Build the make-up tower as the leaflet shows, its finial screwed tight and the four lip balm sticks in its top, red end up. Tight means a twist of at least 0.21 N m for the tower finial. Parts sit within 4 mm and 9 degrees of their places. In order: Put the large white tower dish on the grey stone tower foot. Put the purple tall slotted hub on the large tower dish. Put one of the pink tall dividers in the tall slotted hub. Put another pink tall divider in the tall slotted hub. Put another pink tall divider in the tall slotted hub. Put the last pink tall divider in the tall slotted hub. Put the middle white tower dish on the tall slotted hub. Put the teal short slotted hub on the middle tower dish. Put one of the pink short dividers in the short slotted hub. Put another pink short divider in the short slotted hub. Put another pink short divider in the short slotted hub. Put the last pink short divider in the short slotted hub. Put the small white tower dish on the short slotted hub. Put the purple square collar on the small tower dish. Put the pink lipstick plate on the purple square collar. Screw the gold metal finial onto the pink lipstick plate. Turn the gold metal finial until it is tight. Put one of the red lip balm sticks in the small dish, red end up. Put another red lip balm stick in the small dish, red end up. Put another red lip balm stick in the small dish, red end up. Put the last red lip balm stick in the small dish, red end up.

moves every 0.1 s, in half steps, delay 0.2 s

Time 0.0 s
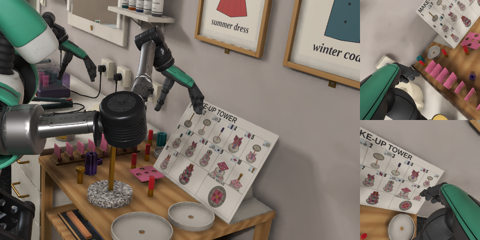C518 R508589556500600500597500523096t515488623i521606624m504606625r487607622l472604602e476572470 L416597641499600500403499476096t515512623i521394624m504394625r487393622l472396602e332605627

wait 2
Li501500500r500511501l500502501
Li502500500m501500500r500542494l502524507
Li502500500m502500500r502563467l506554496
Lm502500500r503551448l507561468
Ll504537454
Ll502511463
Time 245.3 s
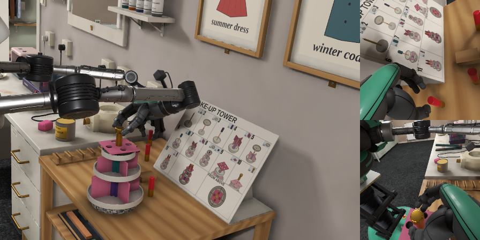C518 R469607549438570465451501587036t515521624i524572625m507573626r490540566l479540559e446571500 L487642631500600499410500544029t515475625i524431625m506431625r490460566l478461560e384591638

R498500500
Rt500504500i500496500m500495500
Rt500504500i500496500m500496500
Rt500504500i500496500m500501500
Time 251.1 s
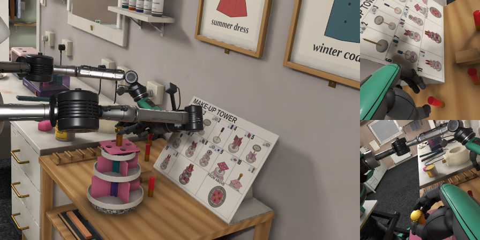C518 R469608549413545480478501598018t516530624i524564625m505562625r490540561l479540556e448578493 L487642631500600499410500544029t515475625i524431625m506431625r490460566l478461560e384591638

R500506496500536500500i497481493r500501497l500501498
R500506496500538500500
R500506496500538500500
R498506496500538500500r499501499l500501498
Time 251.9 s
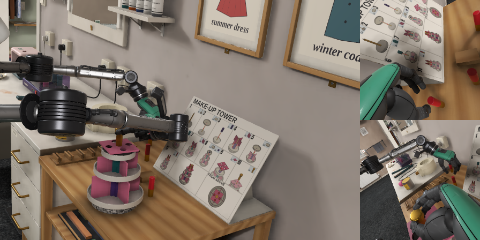C518 R469608549413546520522500597018t516531623i524565626m505563625r490541557l478541551e445569463 L487642631500600499410500544029t515475625i524431625m506431625r490460566l478461560e384591638

R498506496500538500500
R498506496500538500500
R498506496500538500500
R500504496500534500500
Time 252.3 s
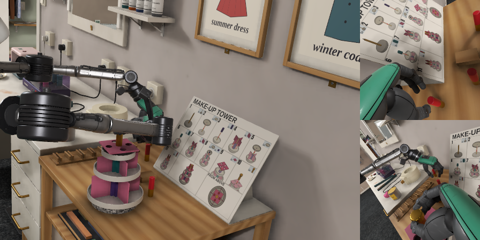C518 R469608548421546542547500588018t516531623i525565626m505563625r490543556l478541551e440568449 L487642631500600499410500544029t515475625i524431625m506431625r490460566l478461560e384591638

R500504498500522500500
Rt503528488i496479492m500484492
hold
R504504500500504500500
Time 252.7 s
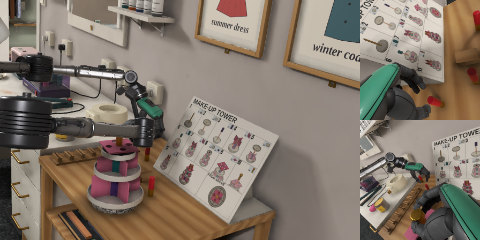C518 R469608548432546557564500577018t515532623i525565626m505564626r490543556l478541551e434568440 L487642631500600499410500544029t515475625i524431625m506431625r490460566l478461560e384591638

hold
hold
R502506498500522500500e481494479
R500506496500538500500
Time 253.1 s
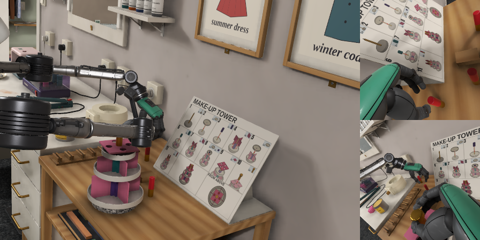C518 R469608548433546558565500576018t515532623i524565626m506563626r490543556l478541551e434568440 L487642631500600499410500544029t515475625i524431625m506431625r490460566l478461560e384591638

R498504496500530500500
Rt504527489
hold
hold
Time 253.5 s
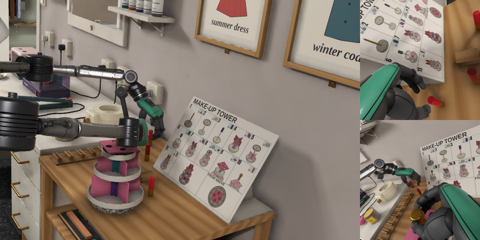C518 R469608548443546568577500564018t515532623i524566626m506564626r490543556l478541551e429567435 L487642631500600499410500544029t515475625i524431625m506431625r490460566l478461560e384591638

R504504500500500500500t503521493i497483494m500487494
R504504500500498500500t501507498i499494498m500496498
R504504500500498500500t500499500i500501500m500501500
R504504500500494500500t500499500i500501500m500501500
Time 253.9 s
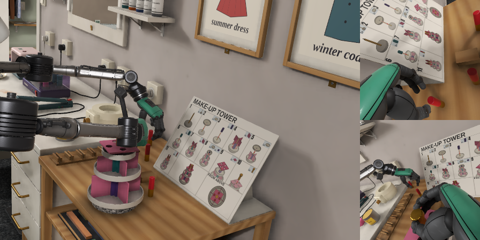C518 R469608548443546568577500564018t515532623i524566626m506564626r490543556l478541551e429567435 L487642631500600499410500544029t515475625i524431625m506431625r490460566l478461560e384591638

R504502502500480500500t499499500i500502500m500502500
R506500506500462500500t499499500i500502500m500503500
R506498512500440500500t499495500i499505500m500507500r500499501l500499501
R506496516500424500500t500492500i499505499r500499502l501497503
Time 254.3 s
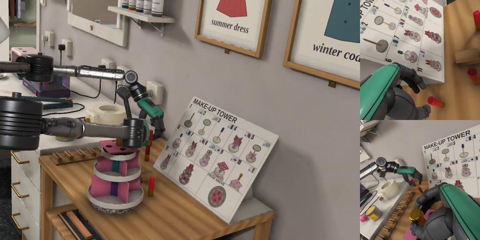C518 R469609548438546563571501570023t515529623i525568626m506565626r490543556l478541551e431567437 L487642631500600499410500544029t515475625i524431625m506431625r490460566l478461560e384591638

R504496516500418500500t500492500i499503499r500498506l500499504
R502496516500420500500t500496501r500499504l500499503
R498496512500432500500m500501499l500500505
R498498508500448500500t500501501i500499500m500500499r500498503
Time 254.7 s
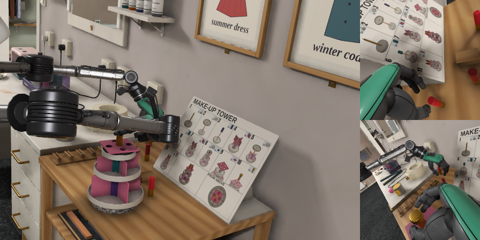C518 R470608549415546524528501596036t515522623i524573625m506572626r490542559l478539553e444568461 L487642631500600499410500544029t515475625i524431625m506431625r490460566l478461560e384591638

R498500504500470500500r500498503l501500504
Rr500499503
Rr500500502
hold
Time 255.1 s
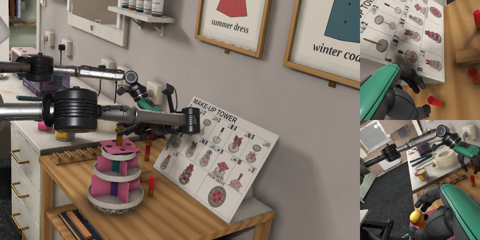C518 R470608550412546491490501600036t515521624i524572625m506572625r490539563l478539558e448575485 L487642631500600499410500544029t515475625i524431625m506431625r490460566l478461560e384591638

Rt500503500i500498500m500498500r500501502
Rt500505500i500495500m500496500
Rt500505500m500496500
Rt500505500i500495500m500496500
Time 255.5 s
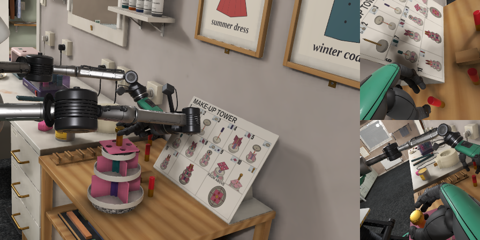C518 R469608550412546490489501599033t515523625i524571625m506571625r490540566l479539559e448575485 L487642631500600499410500544029t515475625i524431625m506431625r490460566l478461560e384591638

Rt500505500i500495500m500496500
Rt500499500i500495500m500496500
Rt500499500i500499500m500496500
Ri500501500m500495500
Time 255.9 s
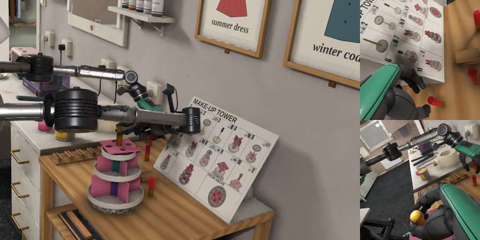C518 R470608550412546490489501599024t515527625i524565626m506566625r490540566l479539559e448575485 L487642631500600499410500544029t515475625i524431625m506431625r490460566l478461560e384591638

Rt501508498i500496499m500498499
Rt502520494i499490497m500494497r500500497l500500498
Rt502522493i498489497m500493496
R500502498500504500500t502523493i498489497m500491496r500500497l501500497
R500506498500510500500t502523492i498488496m500491496r500500497
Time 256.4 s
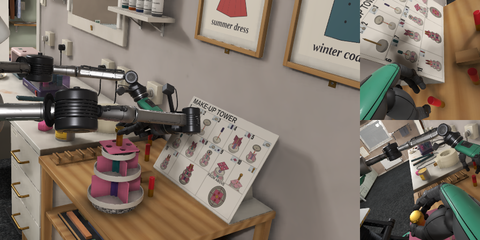C518 R469608550412546490489501599021t515528624i524564625m506563625r490540566l479539559e448575485 L487642631500600499410500544029t515475625i524431625m506431625r490460566l478461560e384591638

R500506496500520500500i498487496r500500497l501501498
R500504496500528500500t502524492m499490496r500500497l500500498
R500504496500534500500t502527490i497484494m499489495r500500497l500500498
R500504496500534500500t502529488i497482493m499487494l500500498e486478428
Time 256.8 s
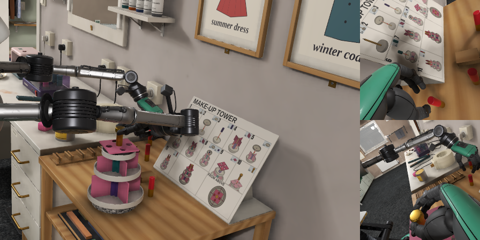C518 R469608550411546497497501600019t516530624i524564626m507563624r490540562l479539556e448574480 L487642631500600499410500544029t515475625i524431625m506431625r490460566l478461560e384591638

R498504496500534500500t503530488i497481493m500487494r500501497l500501498
R498504498500534500500l500501498
R500504498502536500500l500501498
R500504498502534500500m499486493r499501499
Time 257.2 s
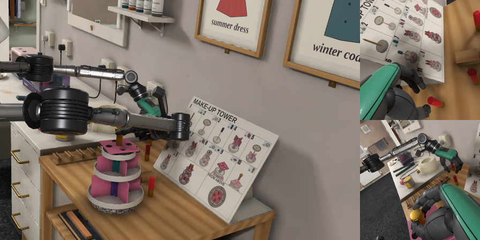C518 R469608549413546517520501598018t515531623i525565626m506563625r490540559l479540553e446569465 L487642631500600499410500544029t515475625i524431625m506431625r490460566l478461560e384590638

R500504500500522500500
hold
Rt504528489i495479492m499485493r500501499l500501499
R502504502
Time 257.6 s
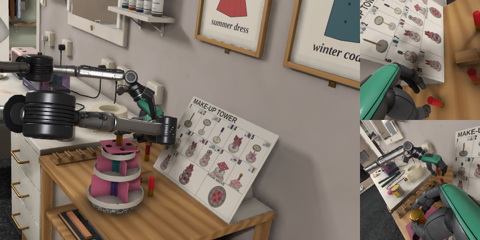C518 R469609549418546534539501592018t514532623i526565626m506563625r490541557l478541551e442568454 L487642631500600499410500544029t515475625i524431625m506431625r490460566l478461560e384591638

hold
R502504502500506500500
R500504500500520500500
R500506496502536500500
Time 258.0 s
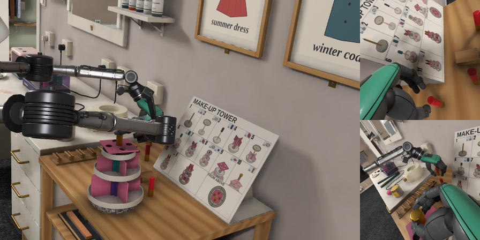C518 R469608549418546535539501592018t514532623i526565626m506563625r490542556l478542551e442568454 L487642631500600499410500544029t515475625i524431625m506431625r490460566l478461560e384590638

R500506496502530500500
R502506498500516500500t506528489r500501500
hold
hold
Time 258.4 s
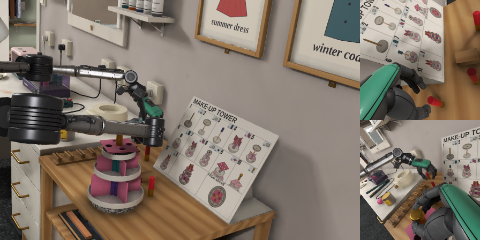C518 R469608549425545548554500584018t514532623i526565626m506564625r490542556l478542551e438568446 L487641631500600499410500544029t515475625i524431625m506431625r490460566l478461560e384590638

R500506498500522500500
R498506496500538500500t506527490i495478491m500484492
R500504494500530500500
R504504494500514500500
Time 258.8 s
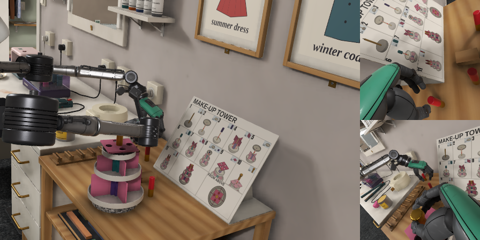C518 R469609549430546555562500578017t515532623i526565626m506564625r490543556l478542551e436567443 L487642631500600499410500544029t515475625i524431625m506431625r490460566l478461560e384590638

R502504498
hold
Rt503521493i496484494m498488495 L500502500
Rt501507498i498494498m499496498 L500516498
Rt500499500i500501500m501500500 L500530498
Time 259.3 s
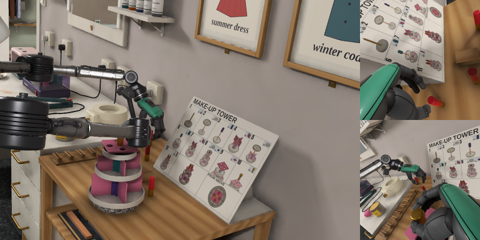C518 R469609549435546561569500572017t516532623i526564626m507564625r490543556l478542551e433568439 L487642631500600499410500544029t515475625i524431625m506431625r490460566l478461560e384590638

Rt500499500i500501500m501501500 L502532498
Rt500498500i500501500m501501500 L502530498
Rt500498500i500502500m500502500 L500530500
Rt500494500i499506499m500505499r500499501l500499501 L498526502
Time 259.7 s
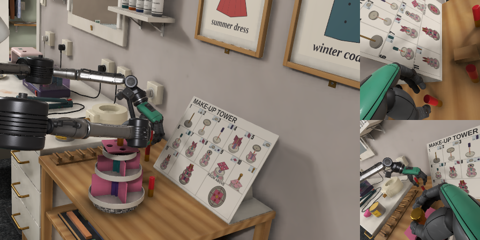C518 R469609549436546561569500572021t516530623i527567626m508566625r490543556l478542551e433568438 L487647631499600499410500544029t515475625i524431625m506431625r490460566l478461560e384593637

Rt499491501i499508499m499508500r500500503 L500516500
Rt499493501i498506499m499506500r500499504l501498505 L500506498502500498500
Ri498502500r500497504l501499504
Ri498499500m499500500r500498506l501499506 L498498500500500500500
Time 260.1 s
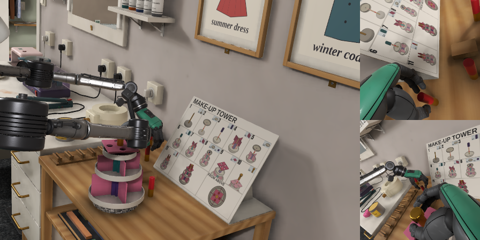C518 R469609549436546562569500572032t516525624i526572625m508571625r490542557l478541551e432568438 L487652631499600499410500544029t515475625i524431625m506431625r490460566l478461560e385595636

hold
Rl500499504
Rr500500502l500500502 L500500500
Rl500500501
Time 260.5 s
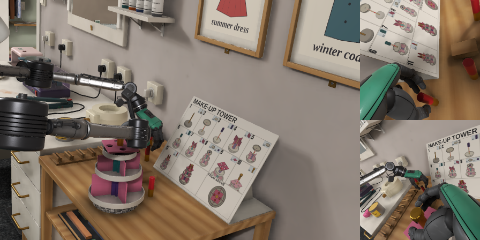C518 R469609549436546562569500572038t515521624i524574625m506574625r490540564l479540558e432568438 L487652631500600499410500544029t515475625i524431625m506431625r490460566l478461560e384595637

R500482500 Lt500494500i500504500m500505500
R500452500
R507444482498498496500 Lt500494500i500505500
R522462447492496490500 Lt500495500i500505500m500505500
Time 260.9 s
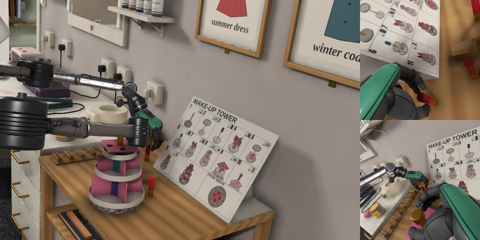C518 R469607549436546562570500572038t515521624i523574625m506573625r490540566l479539560e432567438 L487652631500600499410500544025t515473625i524433625m506433625r490460566l478461560e384596637

R538486421488496484500 Lt500495500i500505500
R543504409485494480500 Lt500495500i500505500m500505500
R545514405483494480500e483516476 Lt500499500i500505500m500505500
R547516403483494480500e487524478 Lt500498500i500501500m500501500e500492502
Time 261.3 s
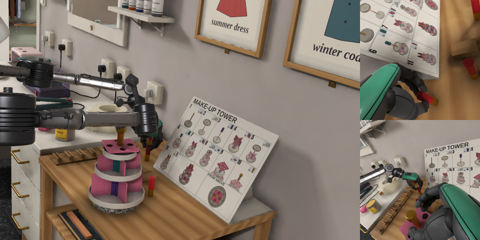C518 R475600537439555557568499573038t515521624i523574625m506573625r490540566l479539560e428564435 L487652631500600499410500544013t515467625i524439625m506439625r490460566l478461560e384596637

R547516403483494480500e489524482 Lt501493498i499502499m500501499r500500499
R545516403483494478500e492518486 Lt501487496i499503498m500502498r500500497l501500498
R545518403483494478500 Lt501486496i499506498m500505498
R545518403483494480500 Lt501488496m500505498r500500497l501499497
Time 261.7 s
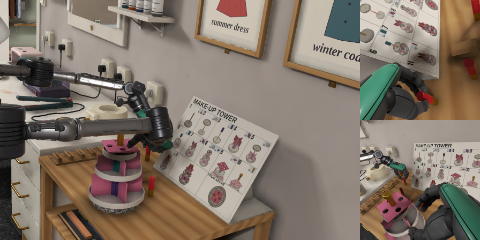C518 R485604515446569548565498576038t515521624i523574625m506573625r490540566l479539560e425569430 L487652631500600499410500544012t515466625i524440626m506440625r490460566l478461560e384594637

R545516403483494480500 Li499507498m500506497r500500497
R545516403483494478500 Ll501500497
R545518403483494478500 L498486498r500500497l500500498
R545518405481492481500 L496464496
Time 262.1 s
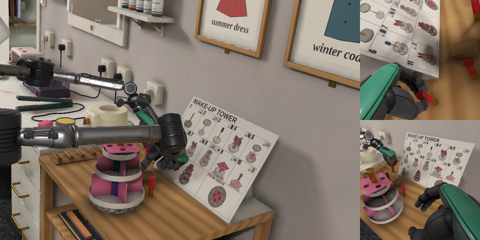C518 R495608494456582537562498578038t515521624i523574625m506573625r490540566l479539560e424571428 L487652631500600499410500544010t515465624i524440625m507440625r490460562l479460556e384595637

R545516405481492481500 L486446484500506500500m499505498r500499497l500500498
R543516405483494478500 L469442463500516500500
R539516413485496480500e514510512 L452442445500522500500r500499497l500499498
R532514429488496484500 L444438438500524500500e461474531
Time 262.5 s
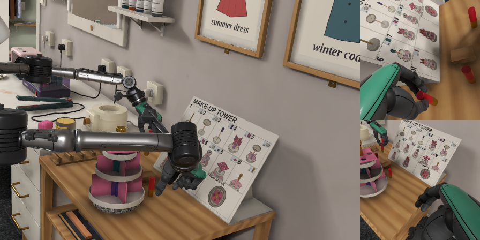C518 R505612473467591524558500581038t515521624i523574625m506573625r490540566l479539560e426571430 L485645629500600500412500547010t515465624i524440625m506440625r490459559l479460554e382592639

R523510451490496490500e514504514 L444440436498524502500e467472523
L444434434498526500500r500499499l500499499e471472519
L440444432498526502500
L444438434498526502500
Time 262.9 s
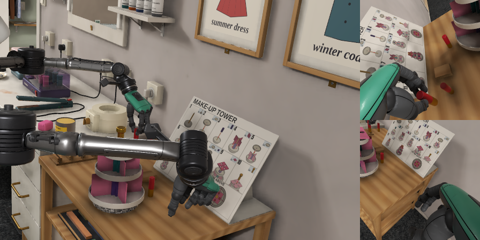C518 R511615459475595516556500583038t515521624i523574625m506573625r490540566l479539560e429572433 L474632616501600500421501562010t515465624i524440625m506440625r490459557l478459552e374587646

R500498500 L444438434498526502500t502489497r499499499
L442438434500526502500
L442438434500526500500e490476504
L444438432498526500500e498474500
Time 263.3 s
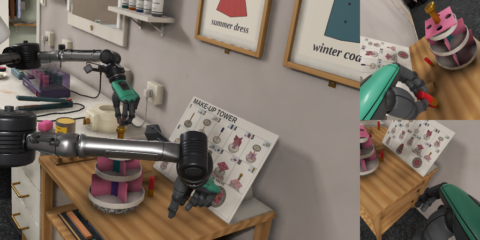C518 R511615459475596516556501583038t515521624i523574625m506573625r490540566l479539560e429572433 L461619602500600500434500575010t515465624i524440625m506440625r490458556l478458551e369583649

L450440427498528502500
L460446421500530502500
L477452413500530502500
L495462404498530502500
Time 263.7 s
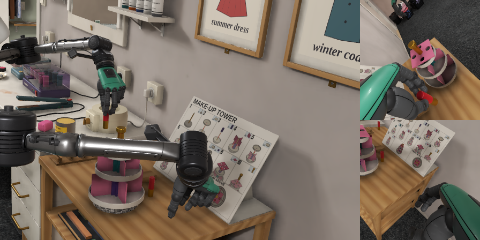C518 R511615459475596516556501583038t515521624i523574625m506573625r490540566l479539560e429572433 L450606587500600500450500587010t515465624i524440625m506440625r489457556l478458551e369578649

L515474402498530500500e570484448
L533488403500528500500e572484438
L545496407500526500500e576488426
L549498408500524500500e574494416
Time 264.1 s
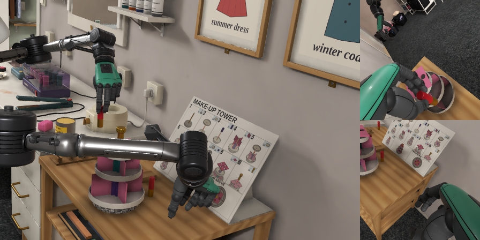C518 R511615459475596516556501583038t515521624i523574625m506573625r490540566l479539560e429572433 L450599567500600500471500596010t515465624i524440625m506440625r489457556l478458551e380575641

L542508423500520500500e556500426
R500498500 L528520447498514498500
L515522472498508498500
hold
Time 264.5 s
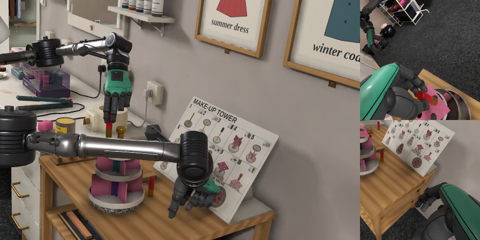C518 R511615459475596516556501583038t515521624i523574625m506573625r490540566l479539560e429572433 L459600549499600500487500599010t515465624i524440625m506440625r489457556l478458551e395573624

L500502500
hold
hold
hold
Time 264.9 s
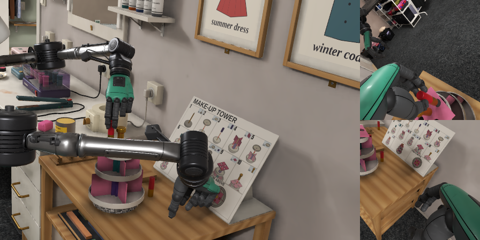C518 R511615459475596516556501583038t515521624i523574625m506573625r490540566l479539560e429572433 L460603547500600499490501599010t515465624i524440625m506440625r489457556l478458551e397575621

L500502502498500502500
L500506504496500506500
L500508504
L500510502
L500510500i498507498m500504499r500499500
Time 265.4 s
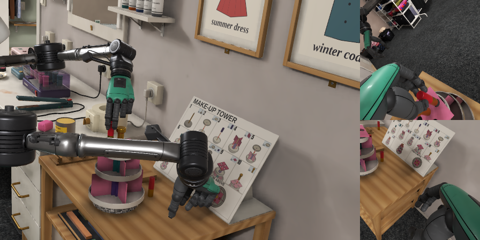C518 R511615459475596516556501583038t515521624i523574625m506573625r490540566l479539560e429572433 L460604547497600497489502599010t515465624i524440625m506440625r489457556l478458551e397576621

L500512500
hold
hold
hold
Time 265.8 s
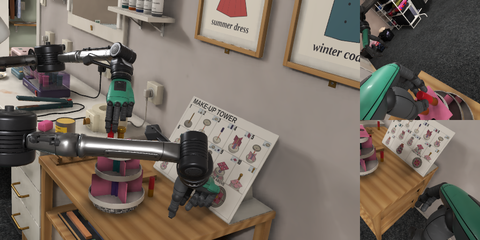C518 R511615459475596516556501583038t515521624i523574625m506573625r490540566l479539560e429572433 L461606547497600497489502599010t515465624i524440626m506440625r490457556l478458551e398577621

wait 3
L498510500
L498518502498500498500
L498520502
L498516500
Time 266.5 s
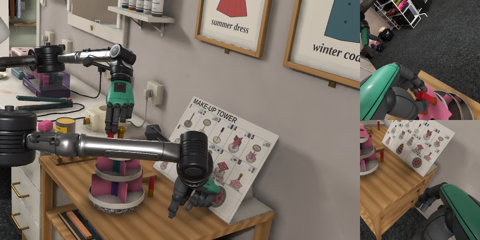C518 R511615459475596516556501583038t515521624i523574625m506573625r490540566l479539560e429572433 L460608547497600497489502599010t515465624i524440626m506440625r490457556l478458551e397578621

L500510500
L500504500
hold
hold
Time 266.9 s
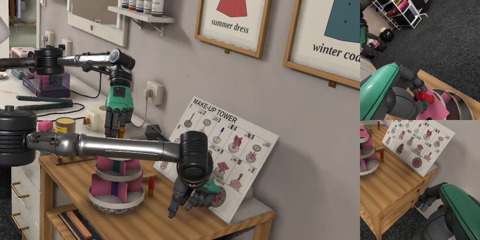C518 R511615459475596516556501583038t515521624i523574625m506573625r490540566l479539560e429572433 L461610548498600496489503599010t515465624i524440626m506440625r490457556l478458551e397580622

Lt501492498i499506498
Lt500497499i500502499m500501499
Lt500501500i500499500m500499500
Lt500501500i500498500m500498500
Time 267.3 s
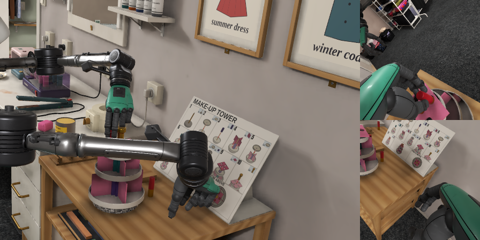C518 R511615459475596516556501583038t515521624i523574625m506573625r490540566l479539560e429572433 L460610548498600496489503599010t515465625i524440626m506441625r490457556l478458551e397580622

Lt500502500i500498500m500498500
Lt500502500i500497500m500497500
Lt500506500i500495500m500494500r500501501l500501501
Lt500508500i500493500m500493500r500500503l500500503
Li500495500r500501504l501502505
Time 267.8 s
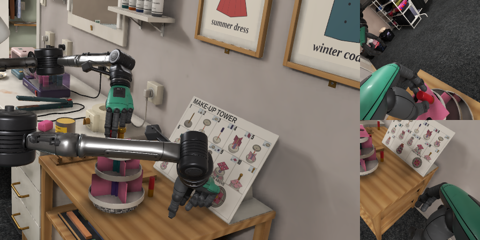C518 R511615459475596516556501583038t515521624i523574625m506573625r490540566l479539560e429572433 L460611548498600496489503599017t515468625i524436626m506437625r490457556l478458551e397580622

Lr501503505l501501503
Lr500502505l501502504
Lr500501505
L500494500
